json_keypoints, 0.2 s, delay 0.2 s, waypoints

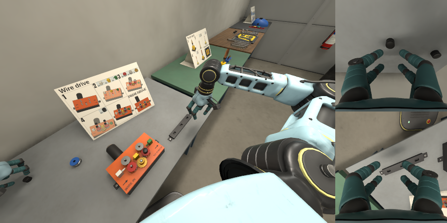R 372 -349 151, 0 0 -100, 1 100 0, 44, tips 18 -30 131, 19 30 131, -19 30 131, -19 -29 131. L 521 459 52, 31 14 -94, -40 92 0, 32, tips 19 25 132, 19 -24 131, -19 -24 131, -19 24 131. Base. Camera 122 -38 572, 58 -32 -75, -48 -88 0
{"right": {"points": [371.7, -348.5, 271.3, 371.4, -380.6, 151.3, 372.1, -316.5, 151.3], "thumb": [18.4, -30.1, 130.9], "index": [18.6, 30.2, 130.9], "middle": [-18.6, 30.0, 131.1], "ring": [-18.6, -29.4, 130.6]}, "left": {"points": [483.3, 442.6, 164.9, 510.3, 482.9, 52.1, 531.4, 435.0, 52.2], "thumb": [18.7, 24.5, 131.5], "index": [18.6, -24.0, 131.5], "middle": [-18.6, -24.0, 130.8], "ring": [-18.6, 24.2, 131.4]}, "base": [0.0, 0.0, 0.000]}

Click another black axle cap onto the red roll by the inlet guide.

{"right": {"points": [371.7, -349.4, 270.6, 371.4, -381.6, 150.6, 372.1, -317.1, 150.6], "thumb": [18.4, -29.9, 130.8], "index": [18.6, 30.6, 130.9], "middle": [-18.6, 29.3, 130.3], "ring": [-18.6, -29.2, 130.5]}, "left": {"points": [482.7, 439.8, 148.4, 510.0, 479.9, 35.7, 530.8, 432.8, 35.7], "thumb": [18.7, 24.5, 131.6], "index": [18.6, -23.9, 131.5], "middle": [-18.6, -23.3, 130.6], "ring": [-18.6, 23.5, 130.6]}, "base": [-0.1, 0.1, 0.000]}
